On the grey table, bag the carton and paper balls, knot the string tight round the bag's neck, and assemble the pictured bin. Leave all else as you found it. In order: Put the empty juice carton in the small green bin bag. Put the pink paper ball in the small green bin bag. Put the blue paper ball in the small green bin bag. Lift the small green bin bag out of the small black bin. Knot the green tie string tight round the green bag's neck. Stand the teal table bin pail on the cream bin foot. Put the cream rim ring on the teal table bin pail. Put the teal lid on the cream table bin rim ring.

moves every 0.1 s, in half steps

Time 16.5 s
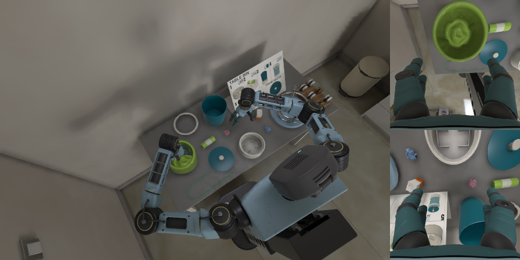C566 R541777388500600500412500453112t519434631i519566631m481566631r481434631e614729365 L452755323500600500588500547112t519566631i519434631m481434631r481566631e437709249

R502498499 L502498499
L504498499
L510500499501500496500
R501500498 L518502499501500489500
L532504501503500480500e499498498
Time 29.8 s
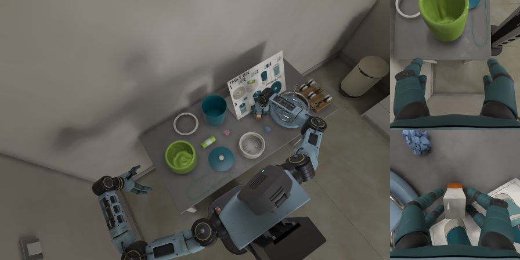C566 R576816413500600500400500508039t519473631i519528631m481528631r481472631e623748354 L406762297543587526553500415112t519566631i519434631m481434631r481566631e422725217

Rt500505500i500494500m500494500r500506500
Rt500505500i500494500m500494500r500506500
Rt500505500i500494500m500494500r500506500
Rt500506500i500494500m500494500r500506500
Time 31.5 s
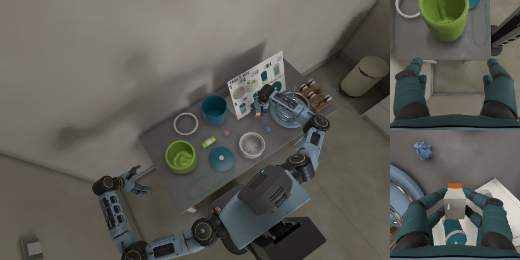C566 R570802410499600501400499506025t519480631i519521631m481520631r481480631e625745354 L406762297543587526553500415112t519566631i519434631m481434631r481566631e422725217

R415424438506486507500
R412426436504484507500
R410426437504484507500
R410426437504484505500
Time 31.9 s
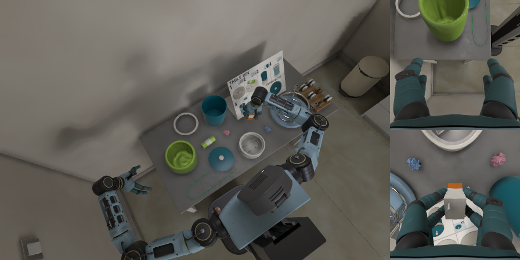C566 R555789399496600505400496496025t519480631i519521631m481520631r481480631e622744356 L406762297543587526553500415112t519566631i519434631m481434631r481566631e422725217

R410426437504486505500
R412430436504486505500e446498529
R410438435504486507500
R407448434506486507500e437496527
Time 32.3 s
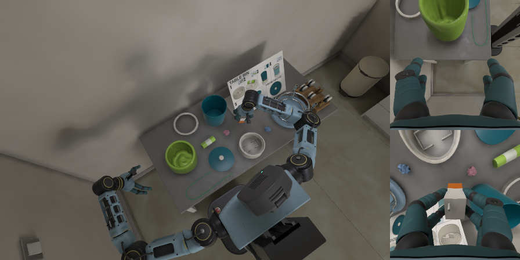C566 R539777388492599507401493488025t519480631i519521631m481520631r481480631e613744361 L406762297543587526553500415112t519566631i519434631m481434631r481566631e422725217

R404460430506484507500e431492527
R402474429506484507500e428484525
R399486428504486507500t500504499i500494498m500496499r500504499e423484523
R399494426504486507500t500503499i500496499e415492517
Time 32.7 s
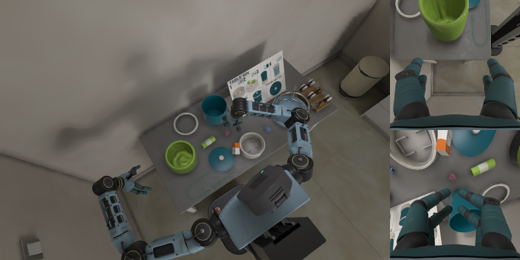C566 R524772378489599510403491479012t519485630i519513629m481513629r481487629e601742365 L406762297543587526553500415112t519566631i519434631m481434631r481566631e422725217

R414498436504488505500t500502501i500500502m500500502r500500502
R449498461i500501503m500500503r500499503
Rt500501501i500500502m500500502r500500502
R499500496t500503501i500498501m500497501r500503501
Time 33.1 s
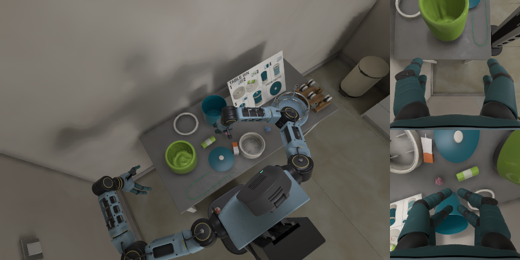C566 R510771368486598511404490473009t519487631i519512631m481511631r481488631e591742366 L405762297543587526553500415112t519566631i519434631m481434631r481566631e422725217

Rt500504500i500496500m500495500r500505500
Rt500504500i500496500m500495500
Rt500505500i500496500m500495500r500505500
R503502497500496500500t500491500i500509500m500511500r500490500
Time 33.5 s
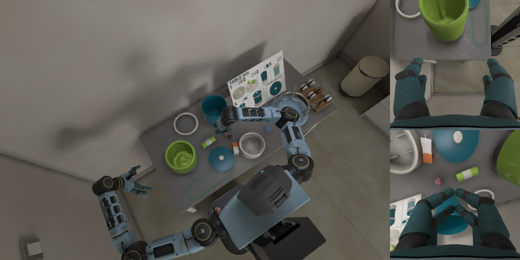C566 R510771368486598511404489473000t519492631i519508631m481507631r481492631e591742366 L405762297543587526553500415112t519566631i519434631m481434631r481566631e422725217

R510514493502482499500t500478500i500522500m500523500r500478500
R517528489502466499500t500469500i500533500m500534500r500467500
R521536487503458497500t500463500i500538500m500538500r500462500
R523538487503454497500t500473499i500529499m500529499r500470499
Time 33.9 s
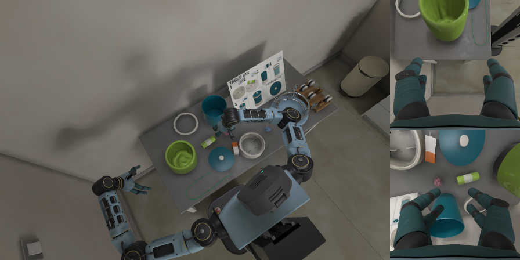C566 R512774366485598510408490461048t519467632i519531632m481531632r481469632e594744366 L405762297543587526553500415112t519566631i519434631m481434631r481566631e422725217

R523538485503454497500t500484499i500518499
R523538485501454498500
R523538485501454498500
R523538485502454499500r500499500
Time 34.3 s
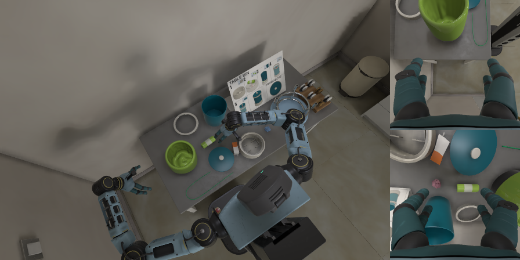C566 R515781364484598508422492437092t519445631i519554631m481554631r481446631e599745364 L405762297543587526553500415112t519566631i519434631m481434631r481566631e422725217

R523540485504454499500m500501500
R521538486503454497500
R520538484503454497500
R521538486503454497500
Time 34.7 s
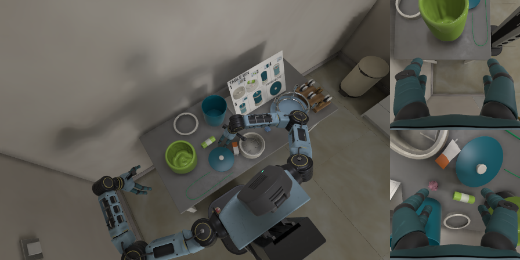C566 R519789361484599505446495416093t519445631i519554631m481555631r481445631e604747363 L406762297543587526553500415112t519566631i519434631m481434631r481566631e422725217

R523538485501454498500
R523538485501454498500
R523538485504454499500
R521538486504454499500
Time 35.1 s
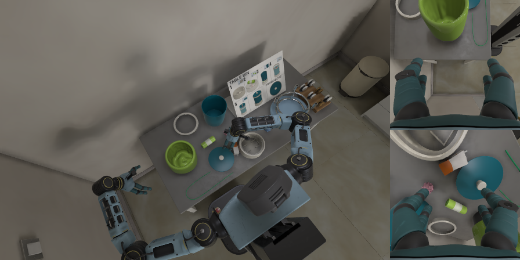C566 R523796359484599502471497404093t519445631i519555631m481555631r481445631e608748361 L406762297543587526553500415112t519566631i519434631m481434631r481566631e422725217

R521538486503454497500
R520538484503454497500
R521538486503454497500
R519536486502458499500
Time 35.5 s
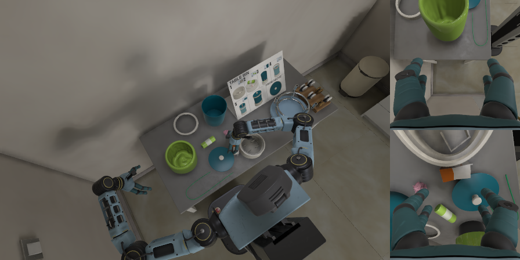C566 R526803356486599500499499400093t519445631i519555631m481555631r481445631e610749360 L405762297543587526553500415112t519566631i519434631m481434631r481566631e422725217

R514522492502474499500
R509510495500488500500
R503502497
hold
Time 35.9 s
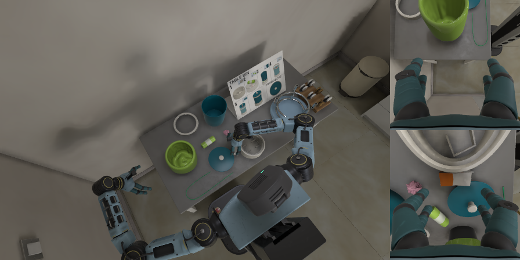C566 R527806355486599498512500401093t519445631i519555631m481555631r481445631e612749359 L406762297543587526553500415112t519566631i519434631m481434631r481566631e422725217

hold
R505522496500498500500t500502500i500498500m500498500r500502500
R507544494t500506501i500492501m500492501r500508501
R507558494t500502500i500498500m500497500r500503500
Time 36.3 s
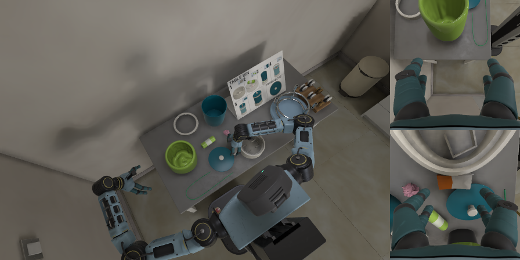C566 R528810354486599498512500401086t519449631i519551631m481551631r481449632e612750359 L406762297543587526553500415112t519566631i519434631m481434631r481566631e422725217

R505556494500498500500t500504501i500495501m500495501r500505501
R503554497t500499500i500502500m500502500r500498500
R503550497
R503536497m500502499r500498499
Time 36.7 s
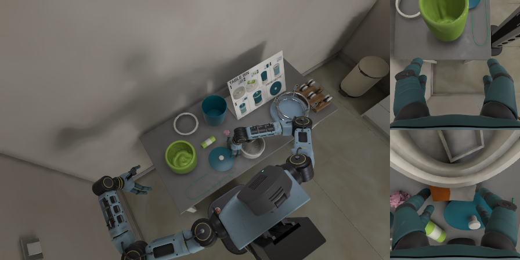C566 R528820354487599498513499401087t519449631i519551632m481551632r481449632e611753358 L405762297543587526553500415112t519566631i519434631m481434631r481566631e422725217

hold
R502504499
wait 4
R502498501
hold
hold
hold
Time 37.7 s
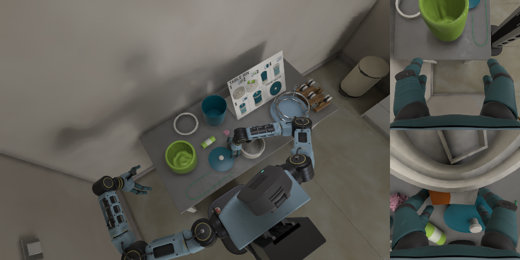C566 R528821354487599498513500401088t519448631i519552632m481552631r481448631e611754357 L405762297543587526553500415112t519566631i519434631m481434631r481566631e422725217

R502500499t500511499i500489499m500487500r500513500
hold
Rt500511500i500489500m500488500r500512500
Rt500511500i500488500m500489500r500511500
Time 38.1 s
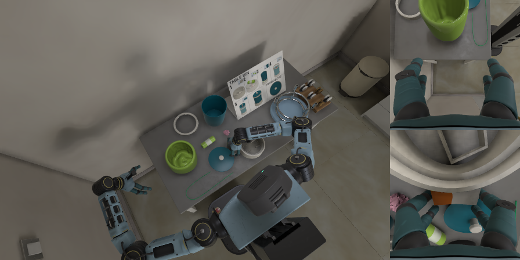C566 R528821354487599498513500401067t519459631i519542631m481540631r481460631e611754357 L405762297543587526553500415112t519566631i519434631m481434631r481566631e422725217

Rt500504500i500495500m500496500r500504500
Rt500506500i500490500m500493500r500507500
Ri500489500m500494500r500506500
Rt500509499i500486499m500492499r500508499
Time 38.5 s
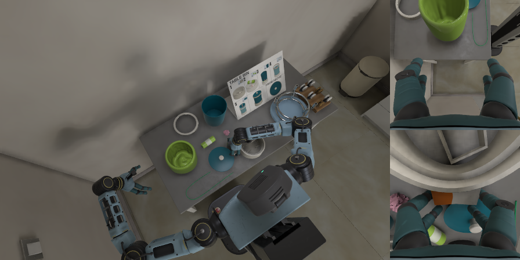C566 R528821354487599498513500401065t519460631i519541631m481532631r481468631e611754357 L405762297543587526553500415112t519566631i519434631m481434631r481566631e422725217

Rm500494499r500506499
hold
hold
hold
R502458499
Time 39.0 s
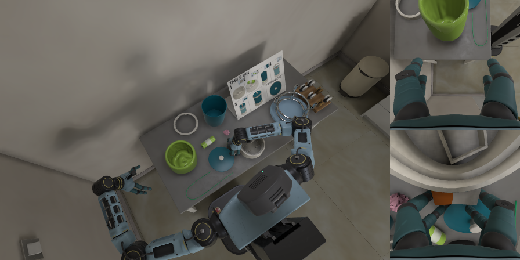C566 R528821354487599498513500401064t519461631i519541631m481528630r481472630e611754357 L405762297543587526553500415112t519566631i519434631m481434631r481566631e422725217

R499416498
R491390497501504502500e491462519
R477388492501508502500
R457392488501514502500
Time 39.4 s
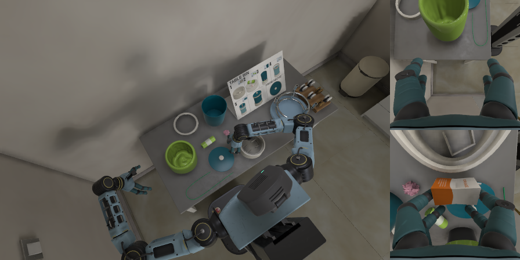C566 R527808354486599498512500401064t519461631i519541631m481527630r481472630e611749360 L406762297543587526553500415112t519566631i519434631m481434631r481566631e422725217

R440398482501520502500
R432400481501524502500
R429402479501524502500
R429404479501524502500
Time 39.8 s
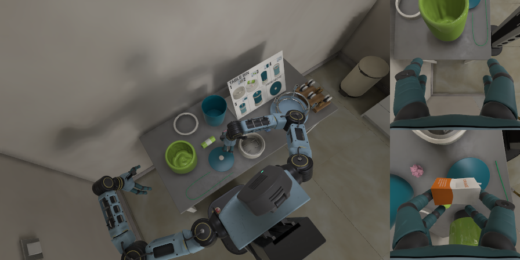C566 R515788351485599501498501400064t519461631i519541631m481527630r481472630e598746364 L405762297543587526553500415112t519566631i519434631m481434631r481566631e422725217

R427406480501524502500
R422416477501524504500
R416430477501524504500
R409450473501524504500e396470493
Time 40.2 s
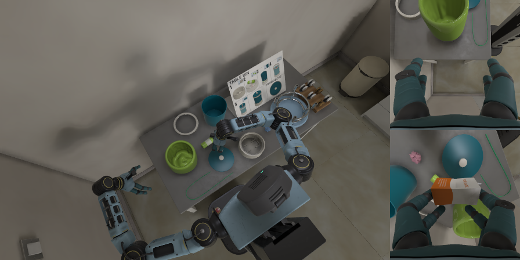C566 R501773347484599504483501401064t519461631i519541631m481527630r481472630e580742366 L405762297543587526553500415112t519566631i519434631m481434631r481566631e422725217

R400468471501524504500e397454489
R393484469501524504500e398458480
R389492470501524504500
R387498469502524506500
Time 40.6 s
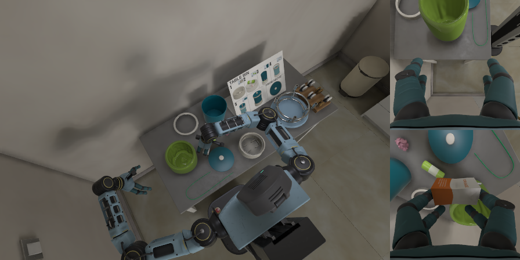C566 R483769342484599506469501405064t519461631i519541631m481527630r481472630e561735362 L405762297543587526553500415112t519566631i519434631m481434631r481566631e422725217

R385498469502524506500
R385500469502524506500
R387500469502524506500
R396508472502522506500
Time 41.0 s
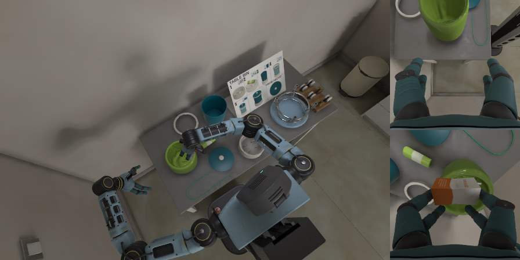C566 R462768337484598509455501411064t519461631i519541631m481527630r481472630e543732351 L405762297543587526553500415112t519566631i519434631m481434631r481566631e422725217

R412520476502520506500
R440542488
R466562498
R485576505
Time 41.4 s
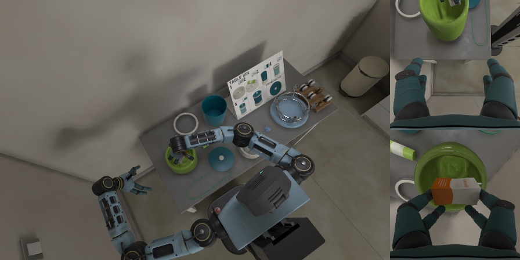C566 R450773333484598511447501415064t519461631i519541631m481527630r481472630e533732341 L405762296543587526553500415112t519566631i519434631m481434631r481566631e422725217

R492582507
R494582508
R495578506
R499554502
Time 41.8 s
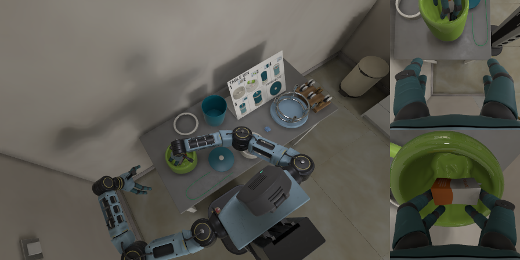C566 R447787335483598511447501415064t519461631i519541631m481527630r481472630e533738339 L405762297543587526553500415112t519566631i519434631m481434631r481566631e422725217

hold
hold
hold
hold
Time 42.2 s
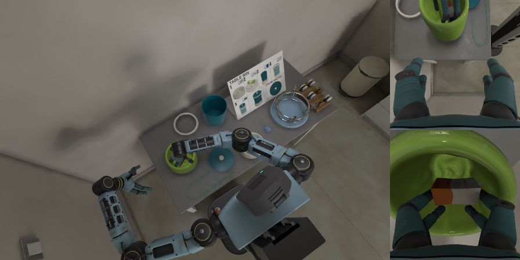C566 R447792335482598511447500415064t519461631i519541631m481527630r481472630e533740338 L405762297543587526553500415112t519566631i519434631m481434631r481566631e422725217

R502498499
hold
Rt500504500i500493500
Rt500499500i500500499
Rt500498500i500502500m500502500r500498500
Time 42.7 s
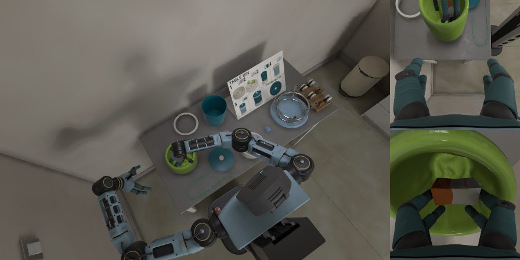C566 R447792335482598511448500415067t519460631i519543631m481527630r481472630e533739338 L405762297543587526553500415112t519566631i519434631m481434631r481566631e422725217

Rt500496500i500504500m500505500r500495500
Rt500491500i500509500m500516500r500484500
Ri500509500m500516501r500484501
Rt500498500i500503500m500513501r500487501
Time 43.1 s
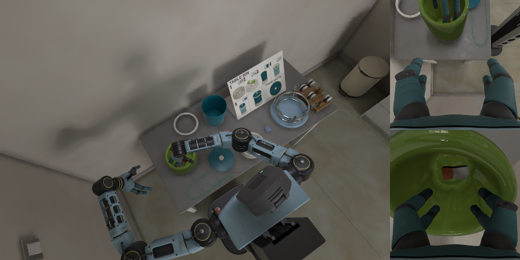C566 R447792335482598511447500415083t519452631i519551631m481541631r481459631e533739338 L405762297543587526553500415112t519566631i519434631m481434631r481566631e422725217

Ri500497500
Ri500495500
hold
Rm500501500
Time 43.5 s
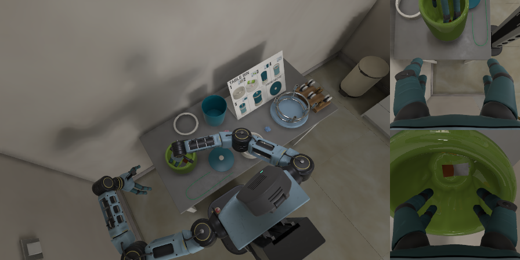C566 R447792335482598511447500415077t519454631i519547631m481545631r481455631e533739338 L405762297543587526553500415112t519566631i519434631m481434631r481566631e422725217

hold
hold
hold
hold
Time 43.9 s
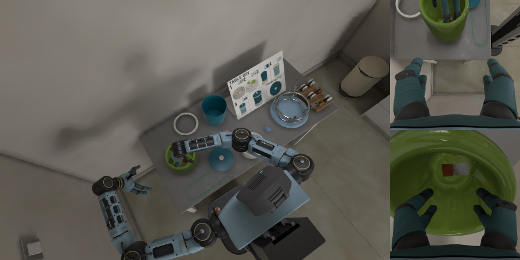C566 R447792335482598511447500415076t519454631i519546631m481546631r481455631e533739338 L405762297543587526553500415112t519566631i519434631m481434631r481566631e422725217

R504498499
hold
hold
R504454499t500506500i500495500m500496500r500504500e497472505
R506412500
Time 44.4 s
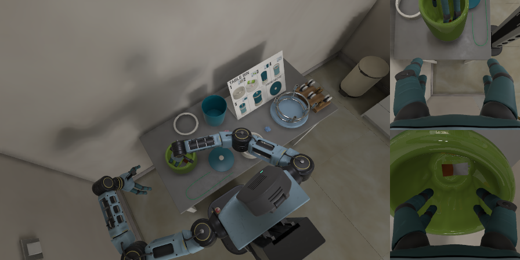C566 R447791335483598511447500415074t519455631i519545631m481545631r481455631e533738339 L405762297543587526553500415112t519566631i519434631m481434631r481566631e422725217

R519392507502504501500t500505500i500495500m500496500r500504500
R536402516502506501500t500505500i500495500m500496500r500504500
R565430535505512503500i500495500m500496500r500504500
R588454551506518505500m500496500r500504500
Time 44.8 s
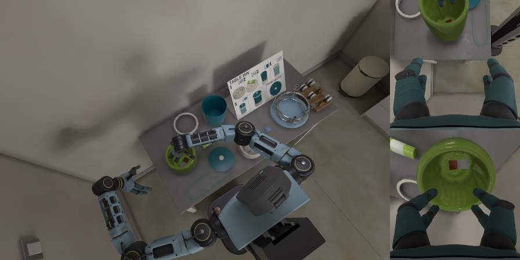C566 R452774337482597514445501417061t519462631i519539631m481540631r481460631e537732345 L405762297543586526553500415112t519566631i519434631m481434631r481566631e422725217

R605472561508522506500t500504500i500494500m500495500r500505500
R613480565508522506500t500501500i500499500m500498500r500502500
R617486564508522506500
R615490564508522506500t500499500
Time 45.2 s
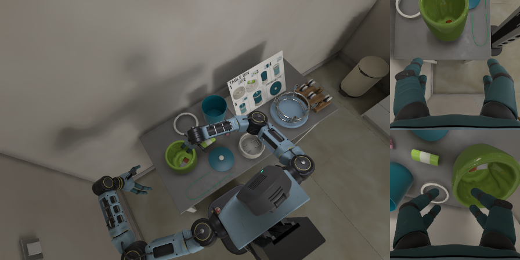C566 R470769349479596521434502424056t519464631i519536631m481537631r481463631e553734359 L406762297543587526553500415112t519566631i519434631m481434631r481566631e422725217

R615496564508524506500t500499500e605504546
R613502565508524506500
R610516561507524504500
R604532557507522504500
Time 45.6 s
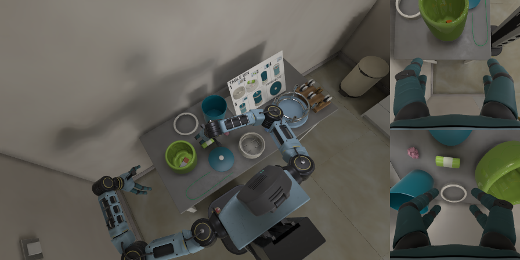C566 R487769359478594528426502433057t519463631i519537631m481537631r481463631e573735366 L405762297543586526553500415112t519566631i519434631m481434631r481566631e422725217

R595552553507522504500
R588572549508522506500
R582586545508524506500
R578594539508522506500
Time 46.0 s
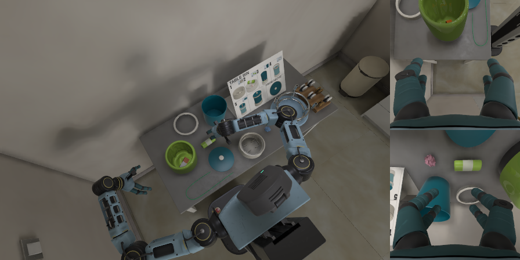C566 R504780370479591536416502445058t519463631i519537631m481537631r481463631e590740367 L405762297543586526553500415112t519566631i519434631m481434631r481566631e422725217

R576598538508522506500
R574600539508522506500
R575600541509522508500
R570594538509522508500
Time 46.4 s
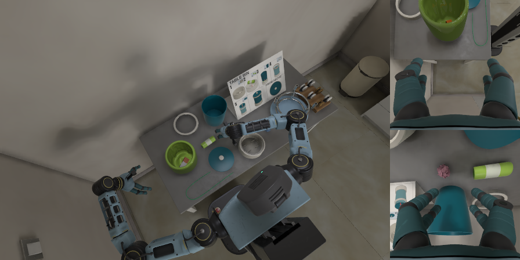C566 R515795376480589542410501456058t519463631i519537631m481537631r481463631e604746363 L405762297543587526553500415112t519566631i519434631m481434631r481566631e422725217

R551564525
R526532511504508501500
R509508502502502499500
hold
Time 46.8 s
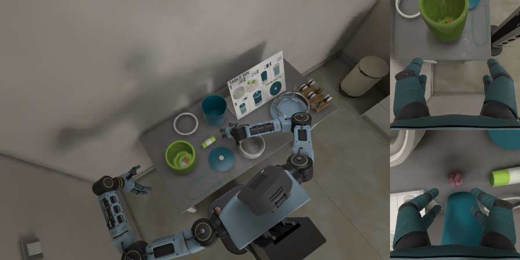C566 R523806380482587546407500463058t519463631i519537631m481537631r481463631e609748361 L406762297543587526553500415112t519566631i519434631m481434631r481566631e422725217

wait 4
R500500500
hold
hold
hold
R496522507t500501500i500499500m500499500r500501500
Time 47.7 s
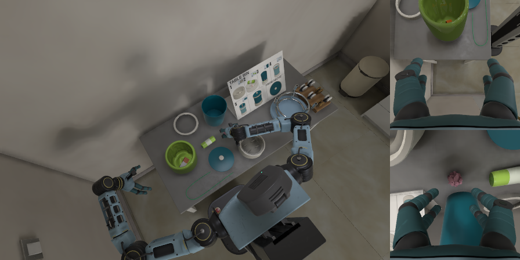C566 R522806381482587547407500463058t519463631i519537631m481537631r481463631e608748361 L405762297543587526553500415112t519566631i519434631m481434631r481566631e422725217

R492546515501498502500t500504499i500493499m500493499r500507499
R490560522t500501500i500499500m500499500r500501500
R490558524t500504500i500494500m500494499r500506499e481514499
R491554526t500499500i500501500m500501500r500498500
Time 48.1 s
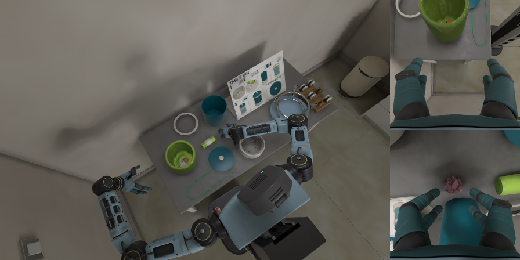C566 R520816384481587546407500462050t519466631i519533631m481533631r481467631e606751360 L405762297543587526553500415112t519566631i519434631m481434631r481566631e422725217

R493548525t500499500
R494532516
R498516507500500500500r500499500
hold
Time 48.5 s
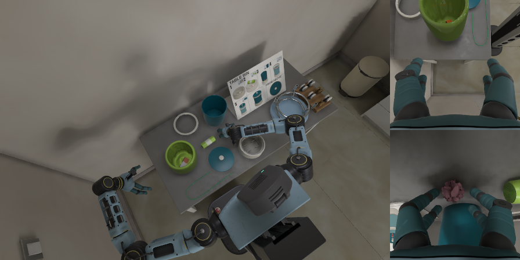C566 R519821387481586546407500462053t519465631i519534631m481534631r481465631e603753360 L405762297543587526553500415112t519566631i519434631m481434631r481566631e422725217

hold
R504498499
Rt500505500i500495500m500495500r500505500
hold
Rt500505500m500495500r500505500
Rt500505500i500495500m500495500r500505500
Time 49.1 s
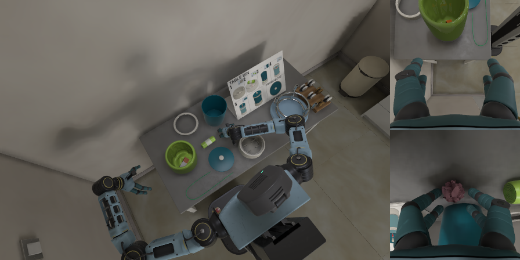C566 R519822387481586546407500462045t519469631i519530631m481530631r481469631e603753360 L405762297543587526553500415112t519566631i519434631m481434631r481566631e422725217

Rt500504500i500495500m500495500r500505500
Rt500504500m500495500r500505500
Rt500504500i500495500m500495500r500505500
Rt500499500i500501500m500495500r500505500
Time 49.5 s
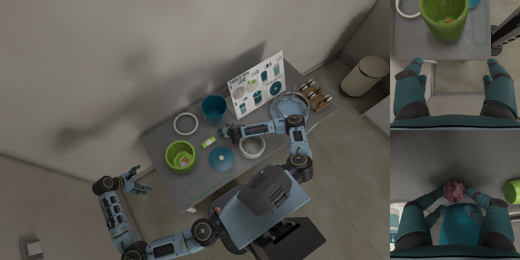C566 R519821387481586546407500462038t519473631i519527631m481525631r481475631e603753360 L405762297543587526553500415112t519566631i519434631m481434631r481566631e422725217

Rm500495500r500505500
Rm500495500r500505500
Rm500495500r500505500
Rm500495500r500505500
